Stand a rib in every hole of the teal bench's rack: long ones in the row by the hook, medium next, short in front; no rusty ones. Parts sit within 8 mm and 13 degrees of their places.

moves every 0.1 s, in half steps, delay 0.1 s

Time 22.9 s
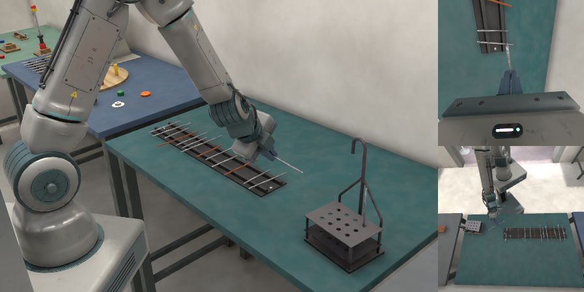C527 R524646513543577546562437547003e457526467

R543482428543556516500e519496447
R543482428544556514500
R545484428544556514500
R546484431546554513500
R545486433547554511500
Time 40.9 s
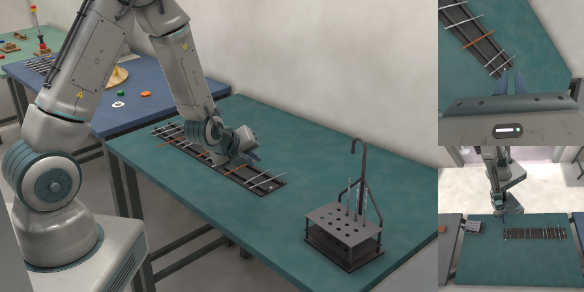C527 R510653524547569555583444499013e457529476

R431504602470452484500
R432504600472452482500
R432506600473452481500
R432508600473454479500
R432508600471454478500
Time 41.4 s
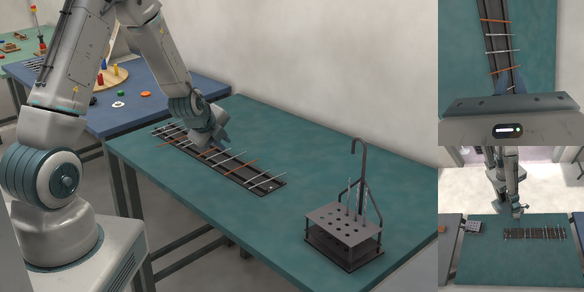C527 R491654552534578553561439550013e443531490

R432508598472454476500
R432508598472454476500
R432510598472454476500
R435512597473456474500
R435514597473456474500
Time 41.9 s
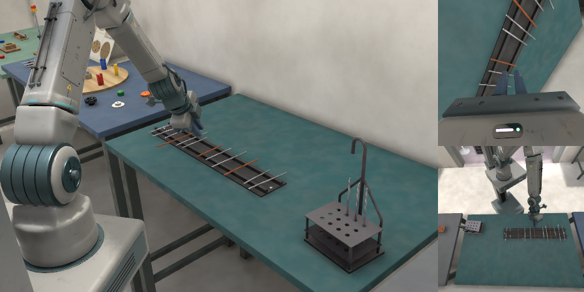C527 R473657579530584545518449584013e426538506

R433516596470456476500
R435516595470454476500e478556548
R436520593470454477500
R435524590469456479500
R446524581472460482500
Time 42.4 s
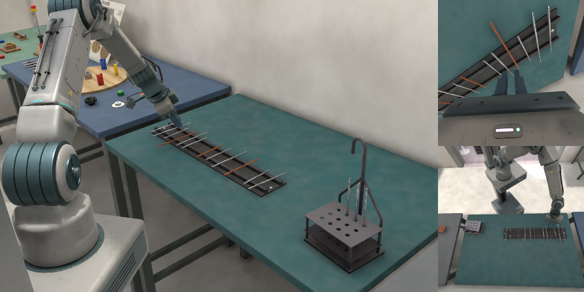C527 R455661605533588534470476592013e419553519

R454522569477466486500
R467516548484474491500
R477512530489482494500
R489504515495492496500
R496502505
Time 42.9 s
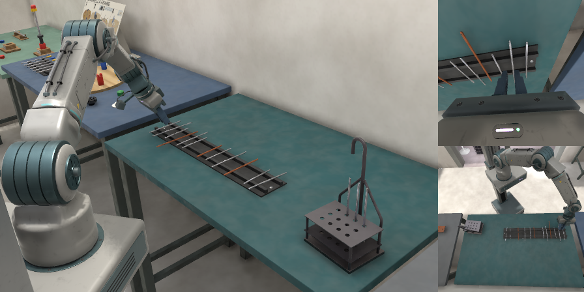C527 R443667621535590525443500582013e419571529

hold
hold
R511518506
R519536513
R521542513
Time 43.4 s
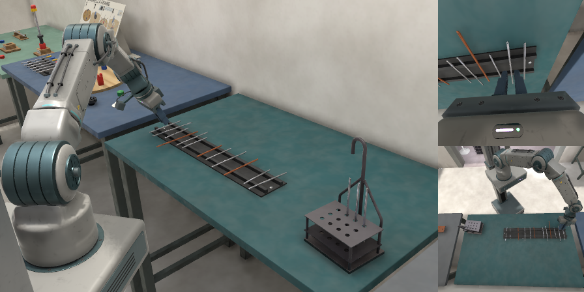C527 R444668622536590525442500582013e419574530

R514536509
R507526504
R505518504
R504510501
hold
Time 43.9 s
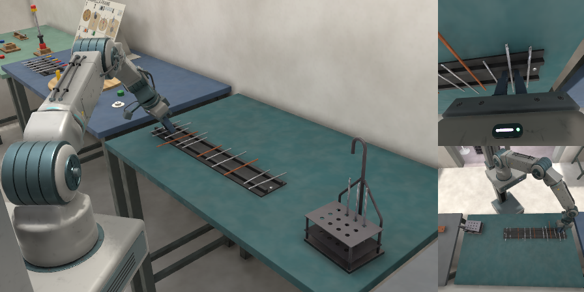C527 R447677624536590525442500582013e421582532

R500500500
R500500500502500501487
hold
hold
hold
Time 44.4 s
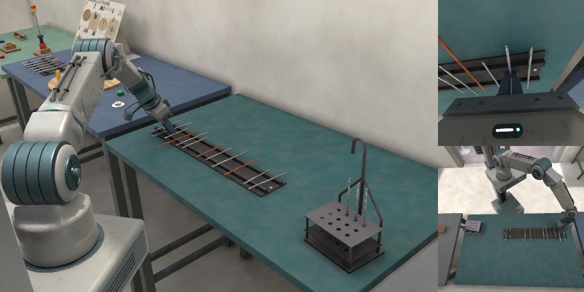C527 R447678624536590526442499582003e421582532

R500492500
R500480500
R497462497
R490446492
R488452492
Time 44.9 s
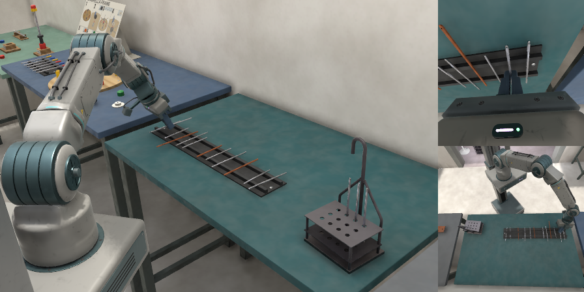C527 R447672624536590526442499582003e421579531

R493476496498500499500
hold
hold
hold
R511494487506506502500
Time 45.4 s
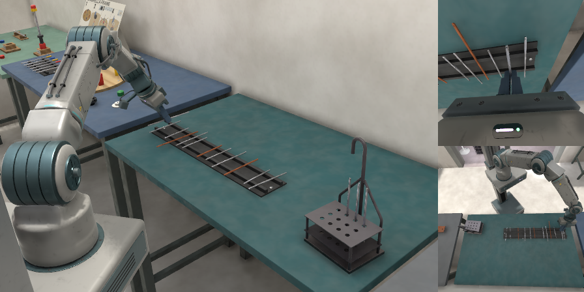C527 R445667623536590525442500582003e420574530

R521488473513516506500
R532476454520528511500
R543472438526536517500
R552470424531542521500
R560470414532548523500
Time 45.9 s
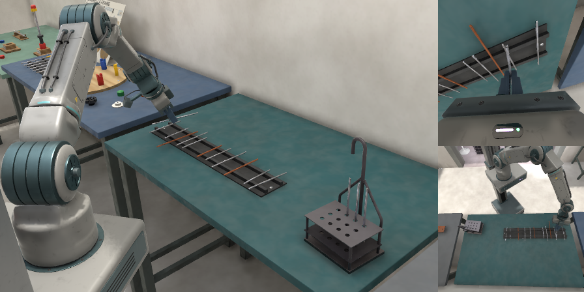C527 R453662612534588533463480591003e421561524

R559472410532548525500
R561476409531548527500
R563476409529548526500
R561478409529548526500
R562478407527550526500
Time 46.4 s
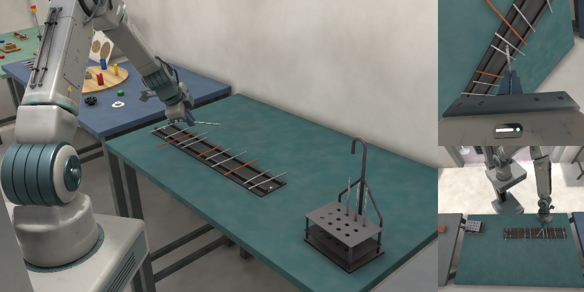C527 R470655587531584545514450585003e424542510

R565478405527550526500
R565480405527548526500
R565482403526550523500
R565482403527550521500e545470439
R565480403528550518500e543474438
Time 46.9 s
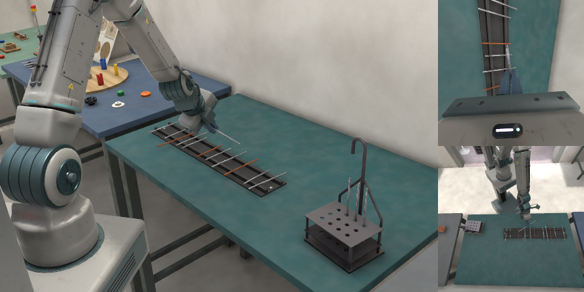C527 R488649561535579551561440552003e435531495

R566482402528552518500
R566482402529552516500
R568484402529552514500
R568484402530552512500
R570484401530552510500
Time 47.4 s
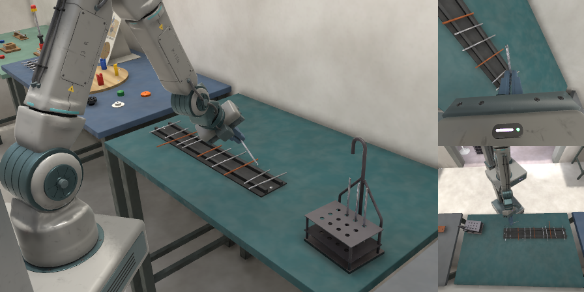C527 R506644535549571551583444498003e445525479

R570486401531552508500
R570486401533550509500
R572486402535548507500
R572488402538548506500
R572490402539548504500
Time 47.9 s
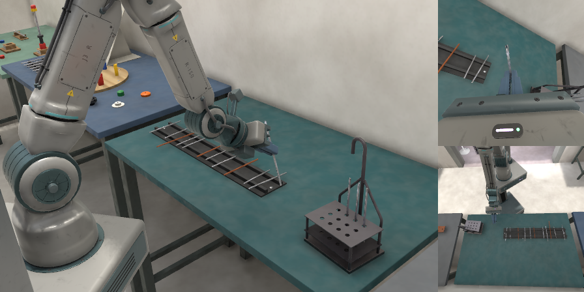C527 R525640507567560544573460444003e454524467

R574490402541546503500
R575492407541542503500
R571496418537536502500
R562500434534530500500
R548502455525522500500
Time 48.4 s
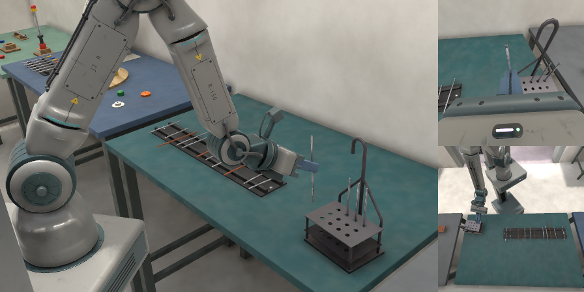C527 R545638483581548535545490411003e465528456

R534502473517514499500
R516502489e513508487
R505500497502502501500e505502491
hold
hold
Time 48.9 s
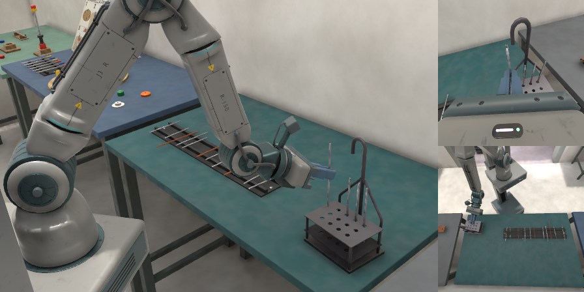C527 R551639478584544533536500407003e471531452

hold
hold
R511500499500500500508
R521502499
R526504498
R521502499
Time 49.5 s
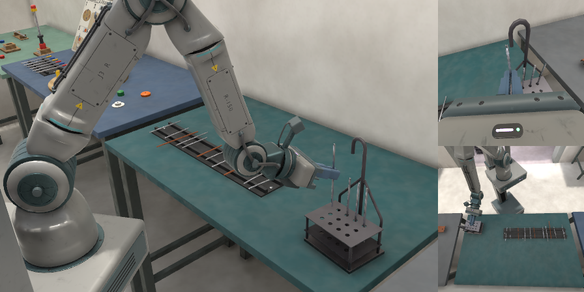C527 R554639478584544533536500407003e472531451

R513502498
R507506498
R504514499
R502520501
R499532502
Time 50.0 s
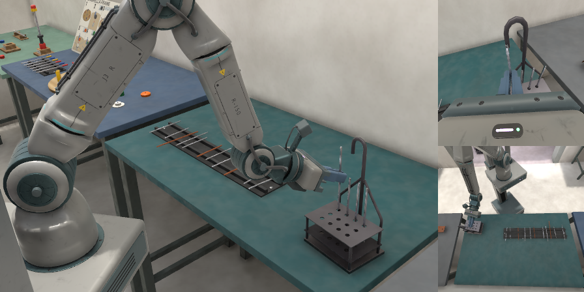C527 R557641478584544533536500407003e474534451

R500544500
R500554500
R500554500
R498542499
R498528499
